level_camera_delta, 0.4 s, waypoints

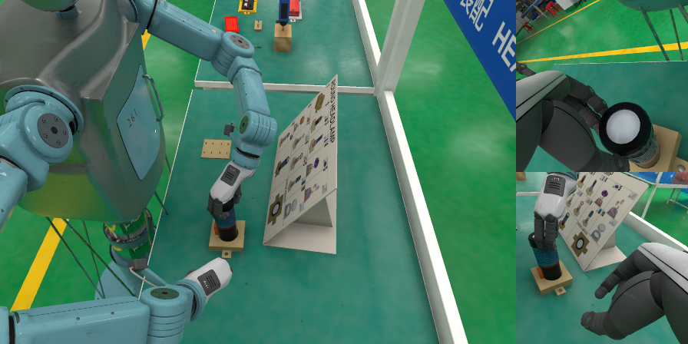R -97 722 367, -25 88 41, 85 0 53, 12, tips 16 28 124, 15 66 125, 6 43 74. L -67 776 572, 0 100 1, 59 0 81, 38, tips 14 -9 124, 24 -70 125, 7 -55 126. Base. Camera 904, 1 75 67, 100 -1 0

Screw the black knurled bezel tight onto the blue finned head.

R500500500500500500499t500500500i500500500m500501500 L500500501500500500462t503467493i498517495m498515492
